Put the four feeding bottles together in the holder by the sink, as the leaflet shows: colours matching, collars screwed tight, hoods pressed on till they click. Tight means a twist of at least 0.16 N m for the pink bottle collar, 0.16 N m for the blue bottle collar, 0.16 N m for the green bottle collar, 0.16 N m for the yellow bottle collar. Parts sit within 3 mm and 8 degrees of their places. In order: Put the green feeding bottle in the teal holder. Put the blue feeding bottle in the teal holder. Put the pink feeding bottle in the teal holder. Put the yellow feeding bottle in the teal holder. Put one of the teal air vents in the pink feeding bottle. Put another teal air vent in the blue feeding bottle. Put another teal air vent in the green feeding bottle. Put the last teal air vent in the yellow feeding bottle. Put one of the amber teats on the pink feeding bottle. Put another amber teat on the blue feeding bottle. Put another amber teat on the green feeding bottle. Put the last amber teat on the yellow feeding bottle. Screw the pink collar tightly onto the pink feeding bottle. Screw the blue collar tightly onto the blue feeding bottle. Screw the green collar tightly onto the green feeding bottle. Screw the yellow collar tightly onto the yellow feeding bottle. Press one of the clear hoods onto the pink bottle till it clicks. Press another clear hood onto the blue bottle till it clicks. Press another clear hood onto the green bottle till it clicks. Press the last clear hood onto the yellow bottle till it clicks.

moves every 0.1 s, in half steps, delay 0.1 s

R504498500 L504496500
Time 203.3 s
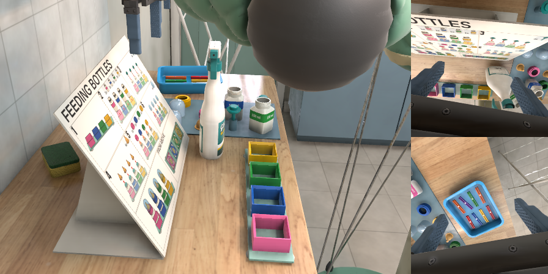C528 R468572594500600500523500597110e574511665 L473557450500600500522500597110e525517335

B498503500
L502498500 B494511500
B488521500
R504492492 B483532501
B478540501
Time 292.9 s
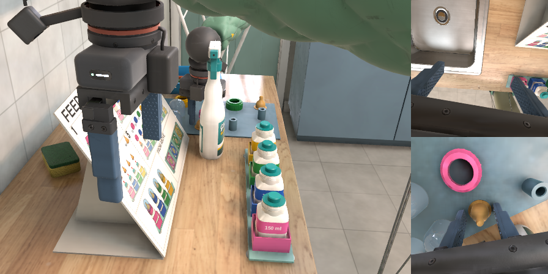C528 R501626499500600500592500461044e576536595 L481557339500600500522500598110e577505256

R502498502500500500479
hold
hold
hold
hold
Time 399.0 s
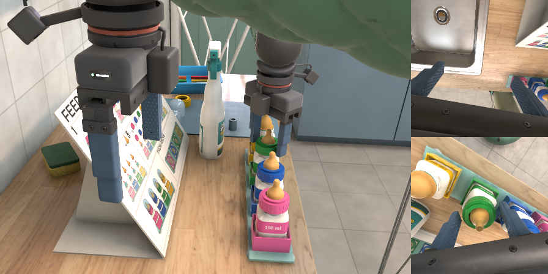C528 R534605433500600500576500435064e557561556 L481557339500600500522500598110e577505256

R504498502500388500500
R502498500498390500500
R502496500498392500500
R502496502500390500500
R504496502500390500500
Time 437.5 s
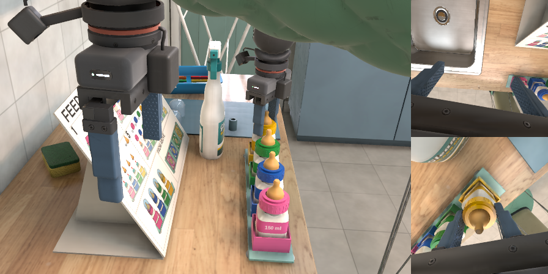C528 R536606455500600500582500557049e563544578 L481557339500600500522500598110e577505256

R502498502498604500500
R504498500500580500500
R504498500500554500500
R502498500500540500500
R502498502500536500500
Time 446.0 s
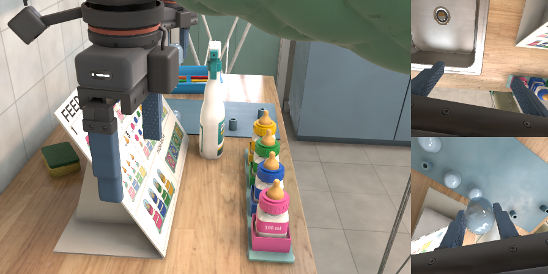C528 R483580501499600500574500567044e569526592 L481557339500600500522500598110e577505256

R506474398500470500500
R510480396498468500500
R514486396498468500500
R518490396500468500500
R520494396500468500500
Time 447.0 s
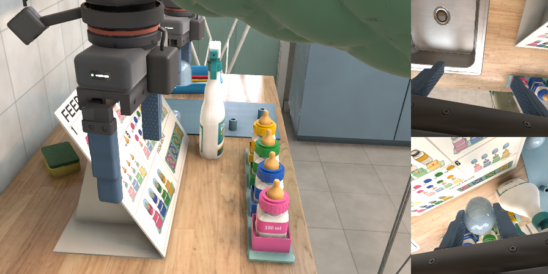C528 R491576441499600500524500597044e543527557 L481557339500600500522500598110e577505256

R538506400500476500500
R542508402498480500500
R548508406498486500500
R554508408500492500500
R560508414
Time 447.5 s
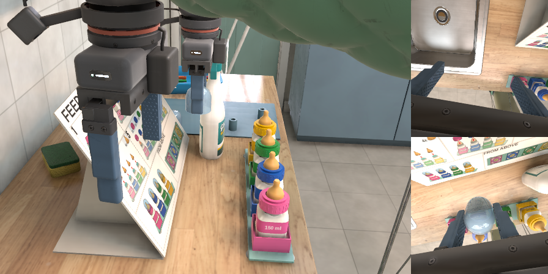C528 R501578417500600500509500600044e535529537 L481557339500600500522500598110e577505256

R570510418
R576512426
R582514430
R580520438e496532436
R574530444e500538440
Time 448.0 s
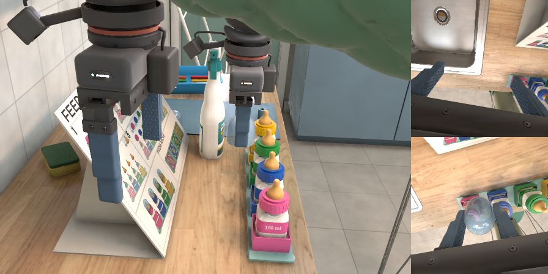C528 R522583394500600500508500600044e532534520 L481557339500600500522500598110e577505256

R556538458e504538454
R534536478
R518524492
hold
R502498502
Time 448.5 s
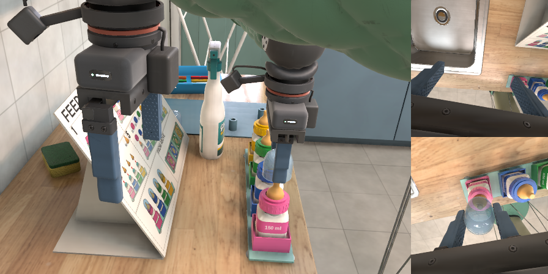C528 R530591388500600500508500600044e533540514 L481557339500600500522500598110e576505256

hold
hold
R502508500
R502520502
R504528502
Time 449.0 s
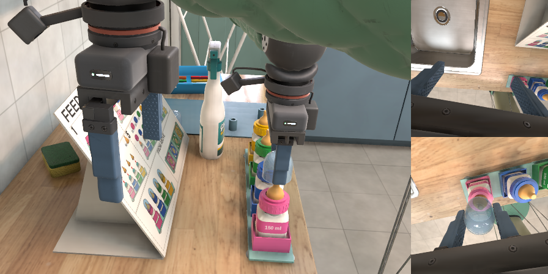C528 R530593388500600500508500600044e533541514 L481557339500600500522500598110e577505256

R504530502500498500500
R502526502
R502520502
R502514502
R504510502
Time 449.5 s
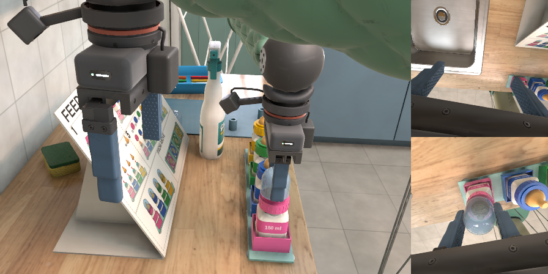C528 R530600388500600500507500600046e534544514 L481557339500600500522500598110e577505256

R504510502
R504518502
R502526500
R502530500
R502524502
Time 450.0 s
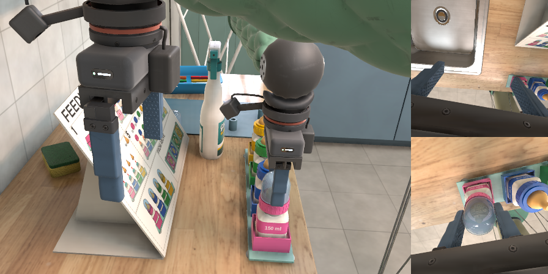C528 R530601388500600500507500600047e535544514 L482557339500600500522500598110e576505256

R502522502498500500500
R502510502
R502498502500500500517
R502494502
hold
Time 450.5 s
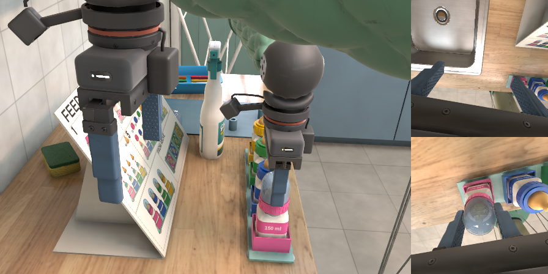C528 R530601388500600500507500600057e534544514 L481557339500600500522500598110e576505256

hold
hold
hold
hold
hold
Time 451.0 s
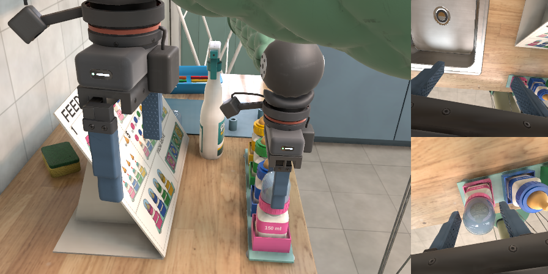C528 R530601388499600500507500600064e534544514 L482557339500600500522500598110e577505256

hold
R502470500e498498492
R500440504
R488422518
R474422536500500500509
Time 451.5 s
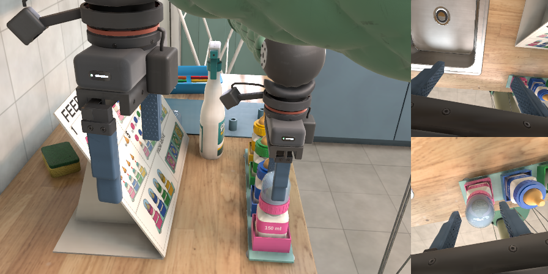C528 R529593388499600500507500600064e533539516 L481557339500600500522500598110e576505256

R454440558
R436466576500502500500
R426486584e512490564
R428498584
R430504584
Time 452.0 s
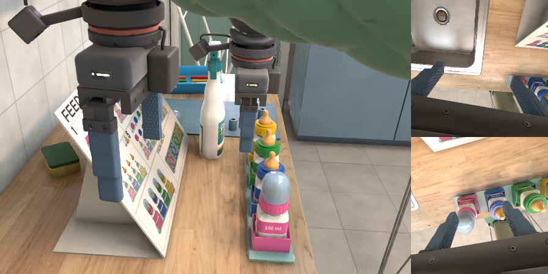C528 R514583406500600500508500600073e535533533 L481557340500600500522500598110e576504256

R432504582500502500500
R434502584
R436500592500502500500
R442500594
R448500596500502500500
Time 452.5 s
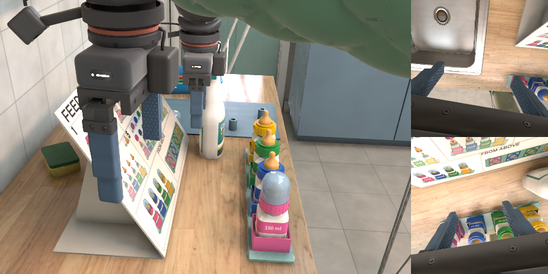C528 R494584431500600499509501600073e540529550 L481557339500600500522500598110e577504256

R454498604
R462496604
R470494606500502502500
R478492606
R484490612
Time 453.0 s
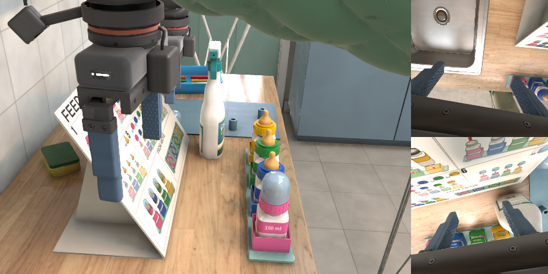C528 R484584457500600499511501599073e549526569 L481557339500600500522500598110e577504256

R490490612500502500500
R494490614
R498494610
R498502608502502500500
R500516606
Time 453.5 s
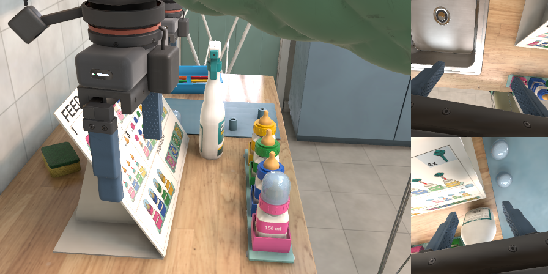C528 R481583487500600499512501599073e563523587 L481557339500600500522500598110e577504256

R506546584
R512576556
R514596530
R510598516
R506588506
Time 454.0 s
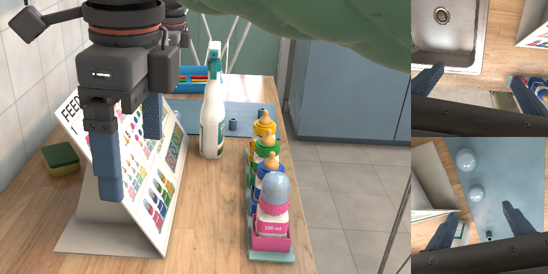C528 R482600503500600500512500599073e571531593 L481557339500600500522500598110e577504255

R502564502
R504534502
R504508502
hold
hold
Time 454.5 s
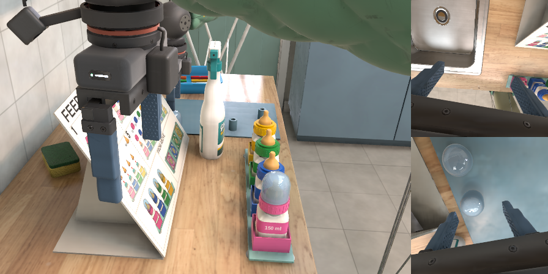C528 R482612503500600500512500599073e571535592 L481557339500600500522500598110e577504256

R502512494
R500530488500502500500
R502544490
R502546498
R502540502
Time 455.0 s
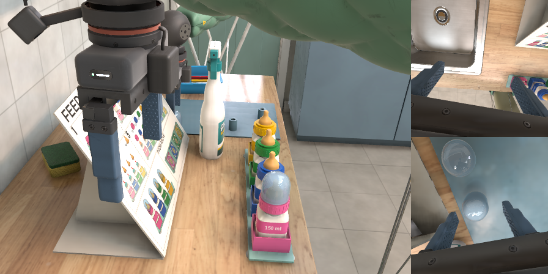C528 R482620501500600500513500599073e571539589 L481557339500600500522500598110e577504256

R504526502
R504512502
hold
hold
R502498502498500500464
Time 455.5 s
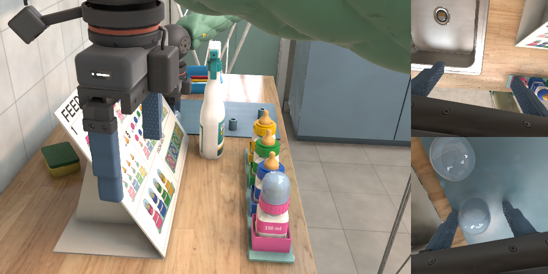C528 R482625501500600500513500599073e571541588 L481557339500600500522500598110e577504256

hold
R502498502500500500500
hold
hold
hold
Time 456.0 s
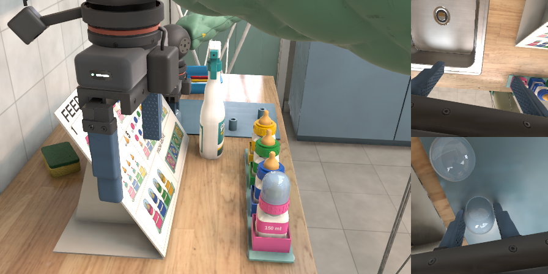C528 R482625501500600500513500599044e571541588 L481557339500600500522500598110e577504256

R502472500500500500492
R502442502
R502414502
R506402502
R516394506
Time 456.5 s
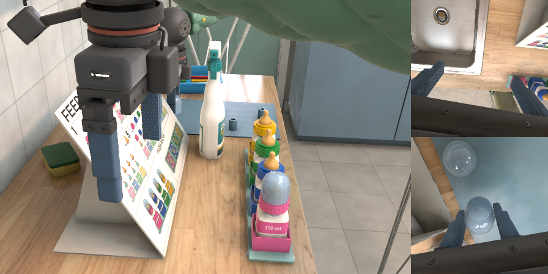C528 R482610502500600500513500599044e571534591 L481557339500600500522500598110e577504256

R532400514
R558424526
R582448536500498500500
R596470542
R604482542
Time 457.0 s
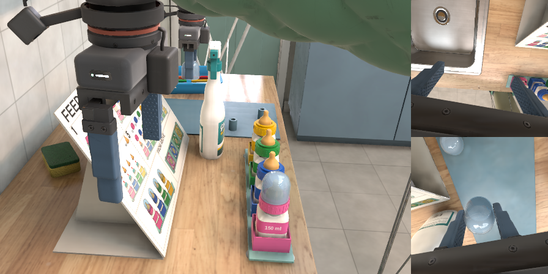C528 R499592509499600500512500599044e583525604 L481557339500600500522500598110e577504256

R606490534500498498500
R606492520
R598492488
R588492458500498498500
R568492426
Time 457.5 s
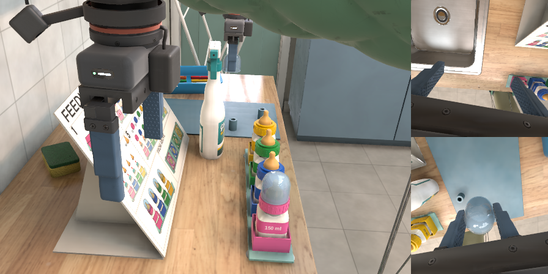C528 R525589509499600500511500599044e596525613 L482557339500600500522500598110e577504255

R542492406
R526492396500498500500
R516492396
R512490396498498500500
R512490394498498500500e414518424
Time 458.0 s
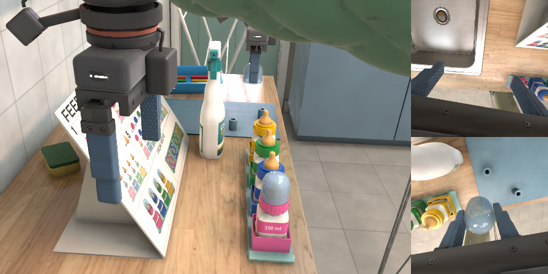C528 R532588482500600500510500600044e579531599 L481557339500600500522500598110e577504256

R510492392
R506494390500498500500
R504494392
R502494390498498500500
R502496394
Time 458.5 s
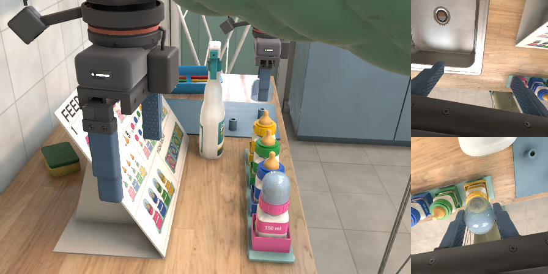C528 R533586452500600500508500600044e557535576 L481557339500600500522500598110e577505256

R500496394
R500496394
R500498396
R500502396
R500506402
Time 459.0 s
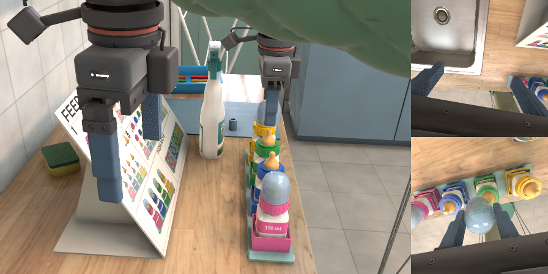C528 R532587423500600500508500600044e542539548 L481557339500600500522500598110e577505256

R502514422
R502520448
R502514474
hold
hold
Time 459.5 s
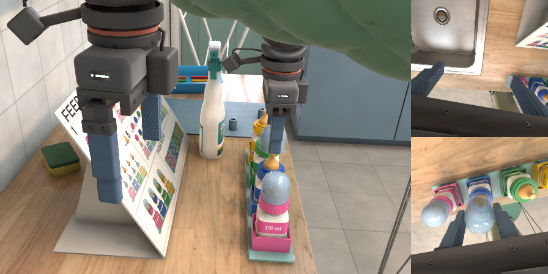C528 R532590410500600499508501600044e539541536 L481557339500600500522500598110e576505256

hold
R504510502
R504522502
R504530502
R502530502
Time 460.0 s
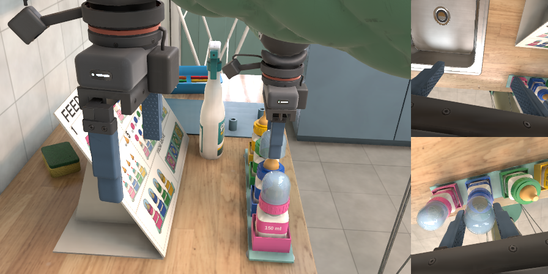C528 R532596410500600499508500600046e539544536 L481557339500600500522500598110e577505256

R502528502502500502500
R504518502e504516490
R504514502500500500500
R502510502
R502512502
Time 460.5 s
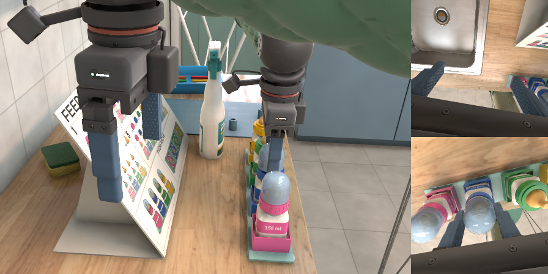C528 R532601410500600500508500600047e541547536 L481557339500600500522500598110e577504256

R502514502
R502520502
R502526502
R502526502
R502520502
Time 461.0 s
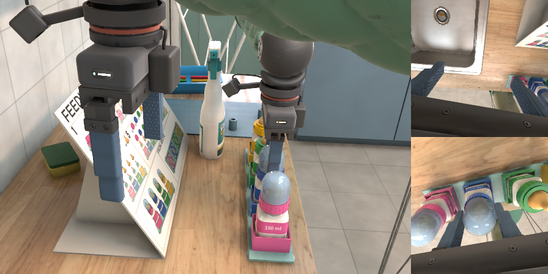C528 R532602410500600500508500600048e541547536 L482557339500600500522500598110e576504256

R502504500
R502490500500500500517
R502488500
hold
R504492502
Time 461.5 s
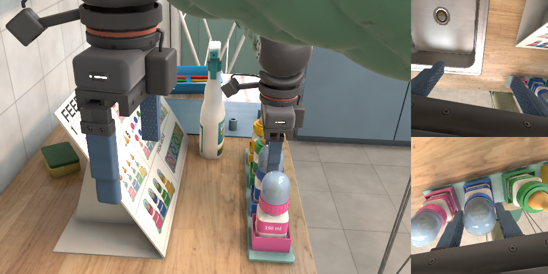C528 R532601410500600500508500600064e541547536 L481557339500600500522500598110e577505256

hold
hold
hold
hold
R502472502
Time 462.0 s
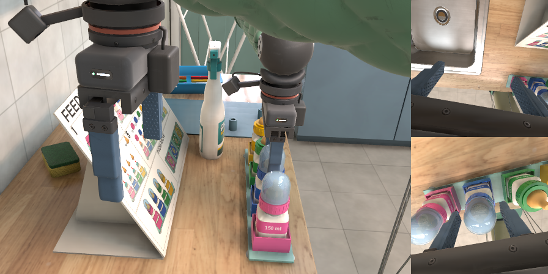C528 R532601410500600500508500600064e541547536 L481557339500600500522500598110e577504256

R502442506
R506422522
R508422546500500500509
R508442576e516476566
R510468600
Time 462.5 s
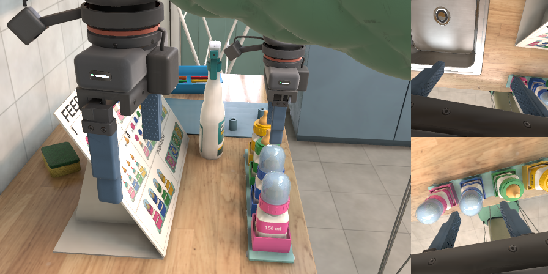C528 R533584420499600500508500600073e541538545 L481557339500600500522500598110e577504256

R512490612
R510500614
R510506612
R512508606
R510510606500502500500
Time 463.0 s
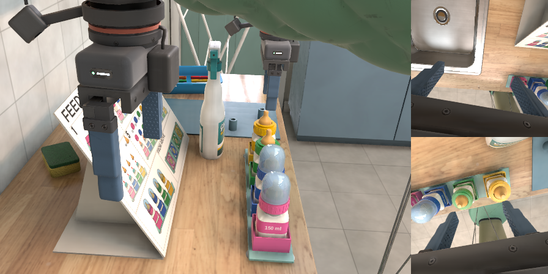C528 R535584449500600500508500600073e555535574 L481557339500600500522500598110e577504256

R508510608
R504510612
R502510614502502498500
R496512612
R490514608500502500500
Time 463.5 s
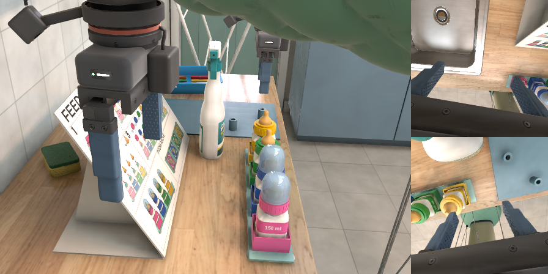C528 R535588479500600500510500600073e577531598 L481557339500600500522500598110e577504256

R480516606
R468518602
R448518588
R428518568502502500500
R410518548
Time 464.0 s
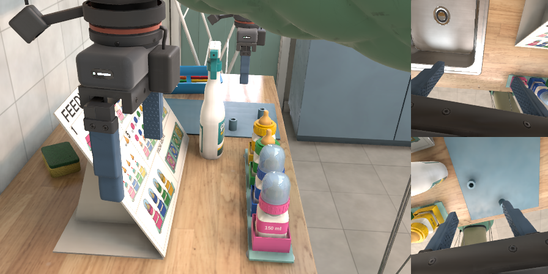C528 R523593503501600500511500599073e591528609 L482557339500600500522500598110e577504256

R400516530
R396512514500502502500
R392510506
R394510500
R396510496
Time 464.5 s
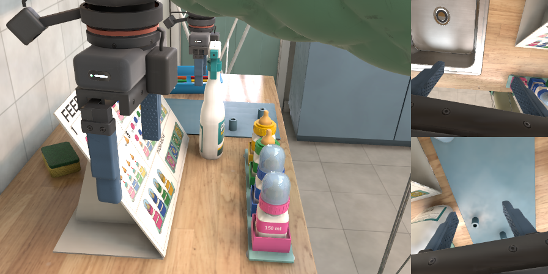C528 R491598507501600500512500599073e579529600 L481557339500600500522500598110e577504256

R396512492
R396518492500502502500
R404530492
R412540492
R442548494
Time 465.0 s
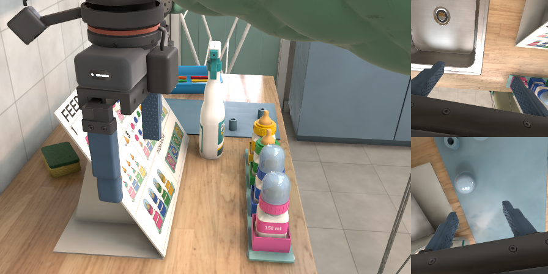C528 R467605506501600500513500599073e564532585 L481557339500600500522500598110e577504256

R472548496
R492532498
hold
hold
hold
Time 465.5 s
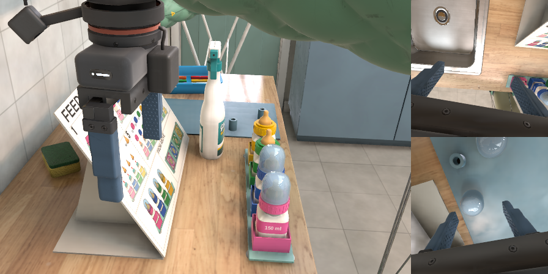C528 R463612505500600500513500599073e562535582 L482557339500600500522500598110e577504255

R500514494
R498532488
R500544490
R502548498
R504542504
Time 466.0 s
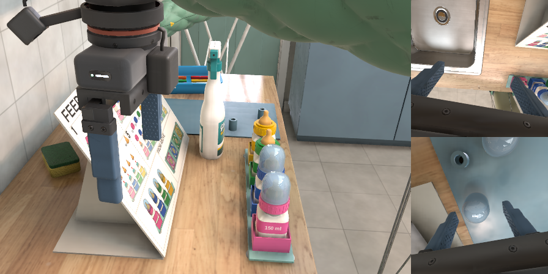C528 R462621503500600500513500599073e561540579 L481557339500600500522500598110e577504256

R504526502
R504512500
R502504500
R502500502
hold
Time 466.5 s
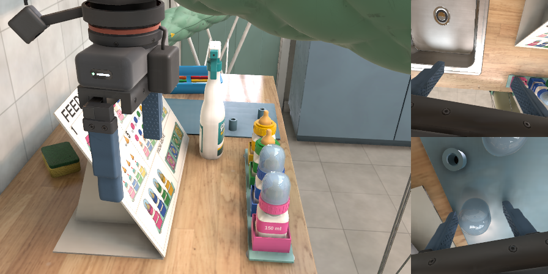C528 R462625503500600500513500599073e562542578 L481557339500600500522500598110e577504255

R502498502500500500464
hold
hold
hold
hold
hold
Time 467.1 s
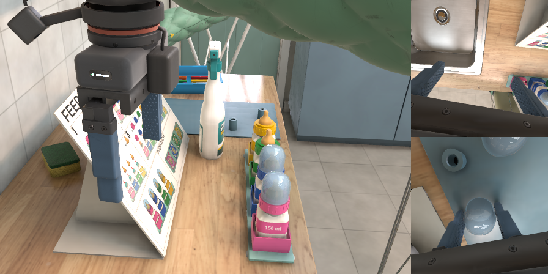C528 R462625503500600500513500599045e561541578 L481557339500600500522500598110e577504256

hold
R504500500498500500492
hold
hold
hold
hold
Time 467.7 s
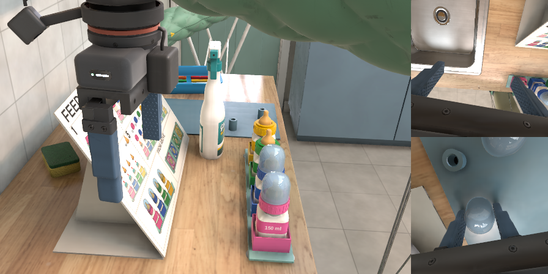C528 R462625503500600500513500599044e562541578 L481557339500600500522500598110e577504256

hold
R504474500
R504444500
R502414502
R506400502
R520394504
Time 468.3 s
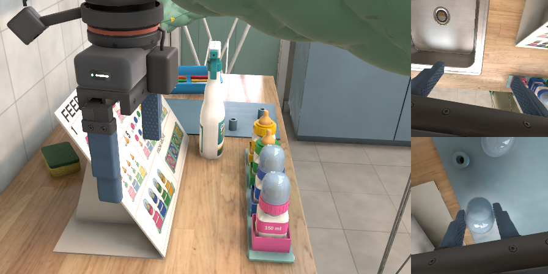C528 R462609503500600500513500599044e562534582 L481557339500600500522500598110e577504255

R540402508
R568426514500498500500
R592450516
R606472518
R610484518500498498500
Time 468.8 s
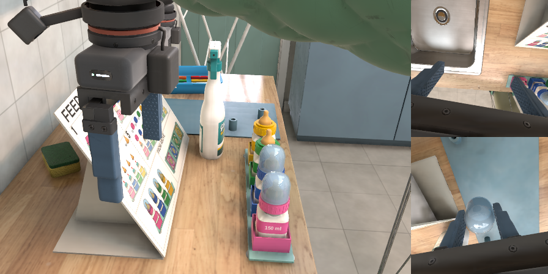C528 R481592506499600500512500599044e572527595 L481557339500600500522500598110e577504256

R612492514
R614494512500498498500
R612496504
R614494494500498498500
R612494478e532500522
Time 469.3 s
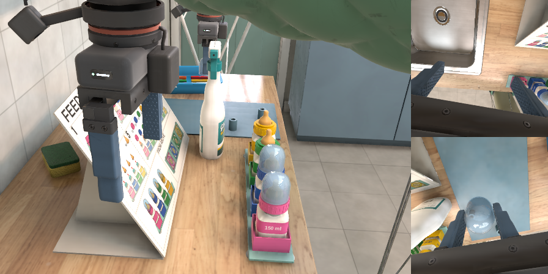C528 R511590508499600500510500599044e588526608 L481557339500600500522500598110e577504256

R602492464500498498500e514502510
R592492444e494512494
R580492424498496498500e472520476
R560492410e448518460
R546492404e434522448
